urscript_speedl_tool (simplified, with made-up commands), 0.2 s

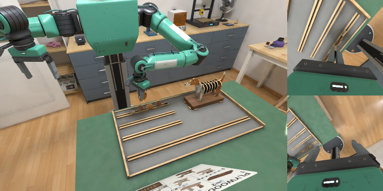R -427 297 503, 0 100 1, -100 0 7, 110. L -34 533 632, 0 100 -1, -67 1 74, 6. Base. Camera 687, -2 64 77, 100 3 0

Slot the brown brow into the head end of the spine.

right: speedl(in_tool([0.000, 0.000, 0.000, 0.00, 0.00, 0.00]), a=5)
right: rq_move(0)
left: speedl(in_tool([-0.200, -0.132, -0.103, 0.00, 0.02, -0.98]), a=5)
left: rq_move(254)
set_base([0.000, 0.000, 0.00])
